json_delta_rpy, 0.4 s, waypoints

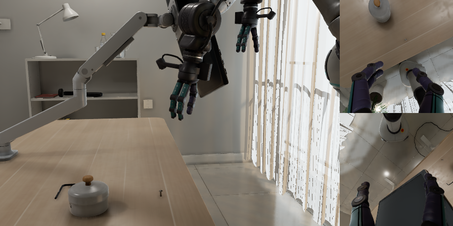R 326 2 1076, 0 0 -100, 0 100 0, 83, tips 0 -50 96, 8 49 97, -8 49 97. L 300 336 952, 16 6 -99, 22 -98 -2, 47, tips 0 32 96, 8 -26 97, -8 -26 97. Camera -63 829 1055, 62 -77 -17, -78 -63 -1

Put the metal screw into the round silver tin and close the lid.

{"right": {"position": {"x": -0.1, "y": 0.0, "z": 0.0}}, "left": {"position": {"x": 74.2, "y": 55.1, "z": -31.6}, "rotation": {"roll": 1.4, "pitch": -7.1, "yaw": 9.2}, "grip": 0.41, "thumb": {"thumb_x": 0.0, "thumb_y": -6.7, "thumb_z": 0.0}, "index": {"index_x": 0.0, "index_y": 5.0, "index_z": 0.0}, "middle": {"middle_x": 0.0, "middle_y": 5.0, "middle_z": 0.0}}}
